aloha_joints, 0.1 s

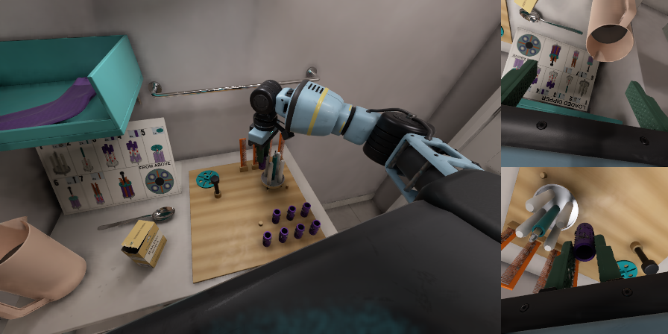R joints 84 37 -75 80 77 -94 5, 533 -251 199, 1 0 -100, -59 81 0, 26. L joints 96 76 -52 131 -88 103 -127, 355 348 431, 42 0 -91, 0 100 0, 110. Torso joints 515. Base. Camera 90 -30 642, 65 -26 -71, -37 -93 0
[1.667, 1.323, -0.906, 2.282, -1.529, 1.794, -2.216, 1.00, 1.459, 0.652, -1.315, 1.404, 1.352, -1.632, 0.086, 0.23, 0.515, 0.000, 0.000, 0.000]

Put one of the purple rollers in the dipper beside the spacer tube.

[1.667, 1.324, -0.906, 2.282, -1.528, 1.794, -2.216, 1.00, 1.517, 0.585, -1.302, 1.197, 1.351, -1.653, -0.054, 0.19, 0.515, 0.000, 0.000, 0.000]
